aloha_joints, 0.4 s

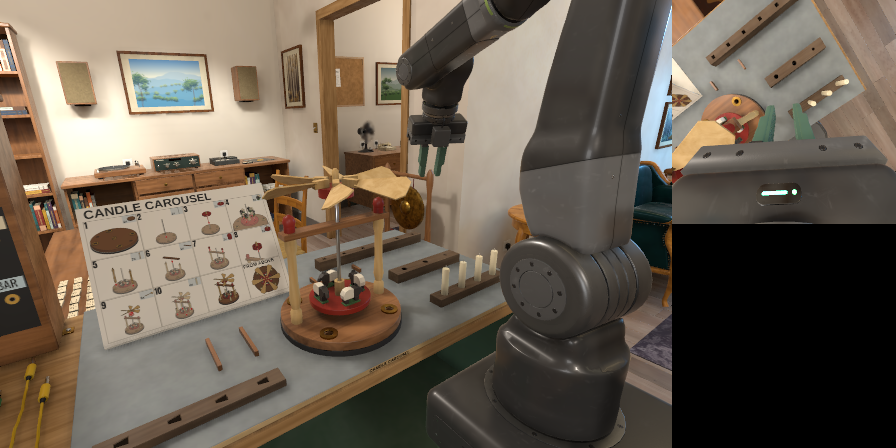R joints 9 7 102 -9 53 25, 442 -150 1182, 30 -17 -94, -50 -87 -1, 24. Torso joints 531. Base. Camera -129 443 1319, 82 -49 -31, -53 -85 -4
[0.150, 0.115, 1.780, -0.152, 0.920, 0.444, 0.22, 0.531, 0.000, 0.000, 0.000]

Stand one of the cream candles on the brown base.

[0.429, 0.171, 1.794, 0.277, 0.771, -0.588, 0.25, 0.531, 0.000, 0.000, 0.000]
